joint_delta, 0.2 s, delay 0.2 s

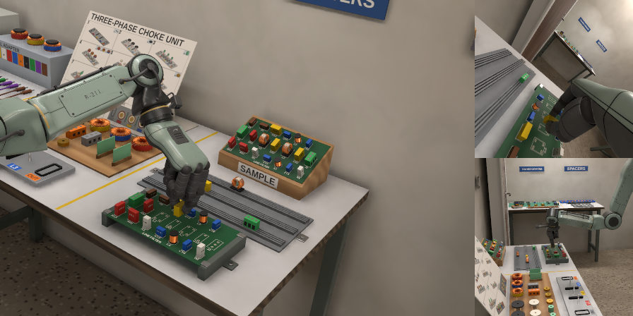R joints -23 11 90 -42 -102 76, 553 55 77, -9 -11 -99, 44 -89 6, 0, tips 20 42 148, 22 68 150, 8 54 76, -13 51 67. Torso joints 747. Base. Camera 213 -753 628, 44 78 -45, 89 -43 12

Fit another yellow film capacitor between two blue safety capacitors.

R497503474507484538500t502516495i503482493m500499501r500499500 B500500500
